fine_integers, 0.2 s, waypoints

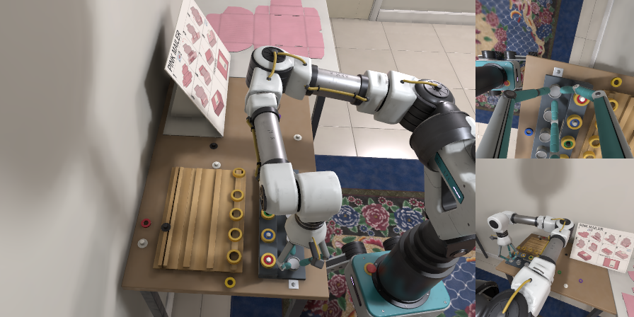R 449 48 45, 0 0 -100, 87 -48 0, 26, tips 0 -18 200, 17 10 199, -17 10 199. Camera 651 394 907, -10 -61 -79, -99 14 2
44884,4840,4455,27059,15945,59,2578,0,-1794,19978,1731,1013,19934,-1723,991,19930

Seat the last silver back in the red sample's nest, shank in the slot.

44839,4894,3963,27053,15924,-43,1601,0,-1227,19889,1124,629,19824,-1128,618,19819
